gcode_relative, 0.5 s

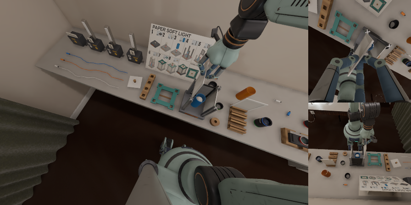R 360 126 340, 1 3 -100, 2 -100 -3, 1, tips 0 -11 146, 6 5 146, -6 5 146. Base. Camera 24 231 702, 34 13 -93, 37 -93 0

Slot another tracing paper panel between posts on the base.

G91 G1 X-0.1 Y0.0 Z-5.5 A0.0 B0.0 C0.0 S0.0
